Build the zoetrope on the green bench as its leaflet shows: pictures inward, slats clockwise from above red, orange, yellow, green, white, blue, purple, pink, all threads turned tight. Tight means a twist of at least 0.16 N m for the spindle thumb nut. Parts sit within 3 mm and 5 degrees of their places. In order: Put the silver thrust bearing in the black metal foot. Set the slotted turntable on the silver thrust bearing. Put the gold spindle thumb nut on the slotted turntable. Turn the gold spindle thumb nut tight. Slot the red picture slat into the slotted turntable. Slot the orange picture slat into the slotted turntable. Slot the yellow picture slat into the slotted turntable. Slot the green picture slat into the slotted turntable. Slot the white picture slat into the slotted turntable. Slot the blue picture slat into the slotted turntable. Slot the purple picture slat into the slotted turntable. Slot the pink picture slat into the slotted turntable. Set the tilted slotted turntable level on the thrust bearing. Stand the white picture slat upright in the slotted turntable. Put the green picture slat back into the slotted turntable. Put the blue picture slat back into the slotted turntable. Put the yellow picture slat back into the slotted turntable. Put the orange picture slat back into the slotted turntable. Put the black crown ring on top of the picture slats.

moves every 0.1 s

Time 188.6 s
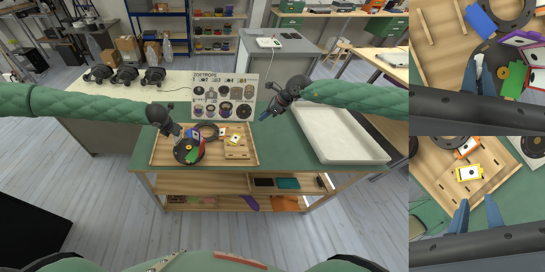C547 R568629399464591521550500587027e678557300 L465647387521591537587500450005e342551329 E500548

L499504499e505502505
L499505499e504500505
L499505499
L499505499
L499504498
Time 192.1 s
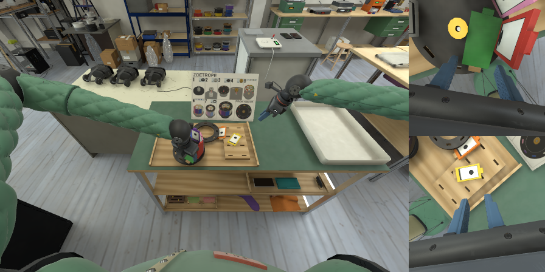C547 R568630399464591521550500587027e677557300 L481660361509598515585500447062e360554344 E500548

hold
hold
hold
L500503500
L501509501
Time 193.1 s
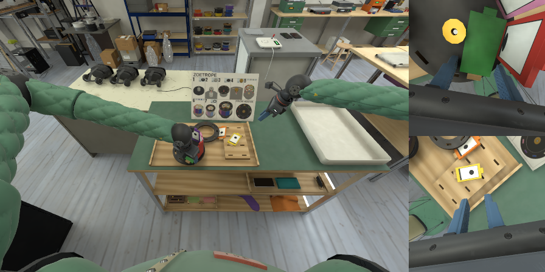C547 R568629399464591521550500587027e678556300 L481665362509598515585500447062e362558345 E500548

L499498499500500499460
L499499499500500500460
L499499499500500500460
L499499499500500500490
L499499499500500500490
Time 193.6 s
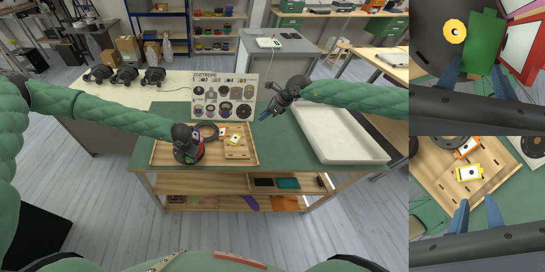C547 R568629399464591521550500587027e677556300 L481665362509598515585500447051e362558345 E500548

L499499499500500500490
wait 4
L498499496
L496498493
L493498489
L491499487e495499497
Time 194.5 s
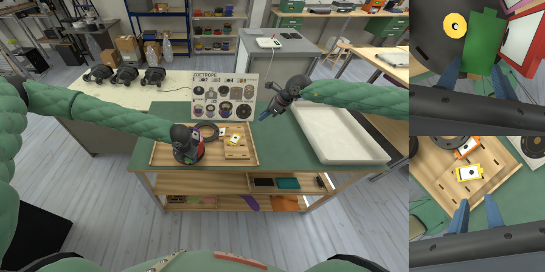C547 R568629399464591521550500587027e677556300 L480664360509598515585500447051e360558344 E500548

L490499485e494500496
L490499485e494499496
L490499485
L490498486
L489494490
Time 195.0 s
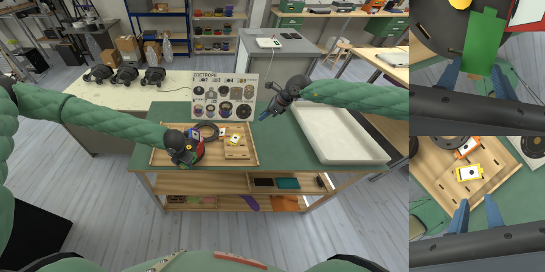C547 R568629399464591521550500587027e678556300 L476664353509598515585500447051e356558341 E500548

R498497499499501500500 L488486495
R492491499495504502500 L489478499501501499500
R484483498491508505500 L490471501502503499500e489482491
R477476498487512507500 L494459504503505497500e487475490
R473472499484515509500 L498450507505506496500e487470488
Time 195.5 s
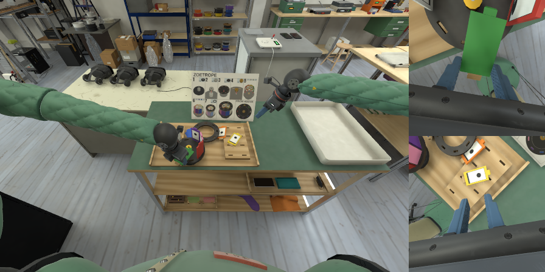C547 R563624399460591515559513580027e676555304 L471652353512598517583500444051e348550335 E500548

R470470500484516511500 L501445509506508495500e486472486
R471469500485515513500 L503446513507509494500e486474485
R471470499486515514500 L509454521509512492500e488482487
R470468500487516516500 L514464530511514490500e493490491
R470469501488516517500 L518474536511516489500e495499495
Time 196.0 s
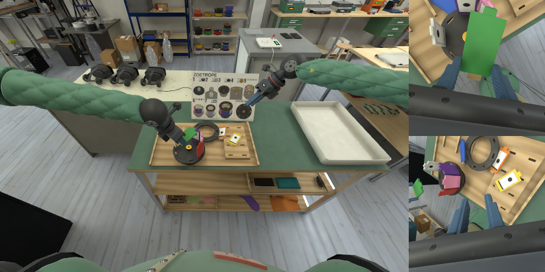C547 R548608399442581505571547553027e672554310 L475627363528592527571500429051e342538328 E500548

R471469503490515517500 L519480537511516488500e498502498
R470469503491515517500 L520483537510516487500e499505500
R466470502493515518500 L520483537510516486500e501504502
R459479499495513516500 L520483536509516485500e505504505
R452488496497511514500 L520482535508516485500e507500508
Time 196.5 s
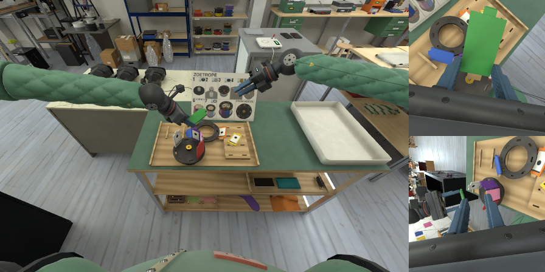C547 R531594401422562512563573526027e670556312 L486618383555578530547500412051e341538327 E500548

R450502493498507509500 L516486528506513487500
R453511492 L511489521504509490500
R463514492 L506495511502505494500
R475508494 L502497503
R487504495
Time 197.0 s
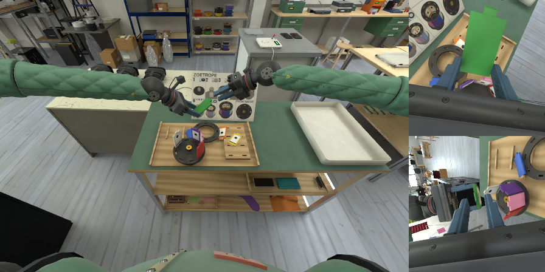C548 R511599398419556515558579521027e663558321 L491614392570567525534499406051e343539328 E500548

hold
hold
hold
R500499499
hold
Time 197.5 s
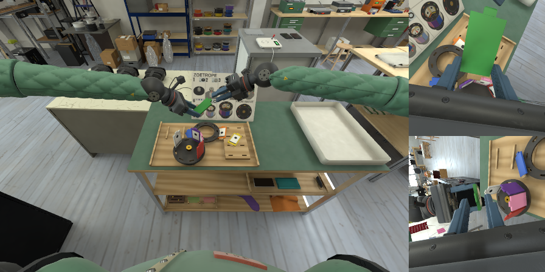C547 R510599398419556515558579521027e662558322 L491614392570567525534500406051e342539328 E500548

hold
R499499499 L500499498
hold
R499498498 L501499498
L501499498
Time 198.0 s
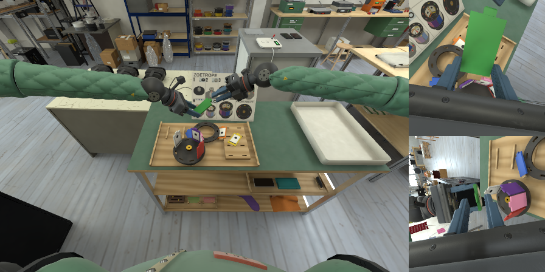C547 R510599398419556515558579521027e662558322 L491614392570567525534500406051e343539328 E500548

hold
R497501499500500500496
R492505498
R487508498
R485509498
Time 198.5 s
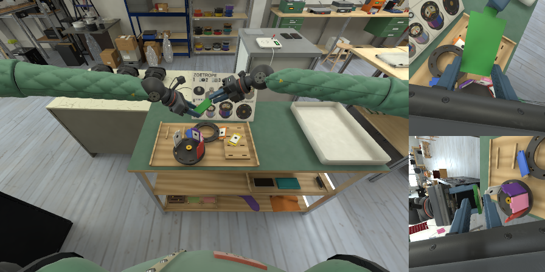C547 R506602397418556515558579521023e660559324 L491614392570567525534500406051e343539329 E500548

R485508498
R485509497
R486509497
R488508498500500501500
R491505498
